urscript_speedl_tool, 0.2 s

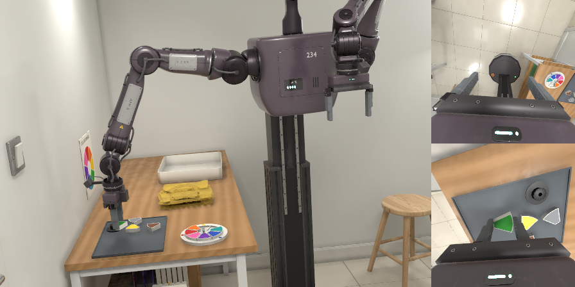R -385 611 1579, 0 100 0, 9 0 100, 43. L 376 276 1449, 0 100 0, -99 0 -16, 110. Base. Camera 678, -2 22 97, 100 8 0

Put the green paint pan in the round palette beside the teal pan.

speedl(in_tool([-0.208, 0.030, -0.010, 0.00, 0.01, 0.44]), a=5) # right
rq_move(160) # right
speedl(in_tool([0.000, 0.000, 0.000, 0.00, 0.00, 0.00]), a=5) # left
rq_move(0) # left
set_base([0.000, 0.000, 0.00])
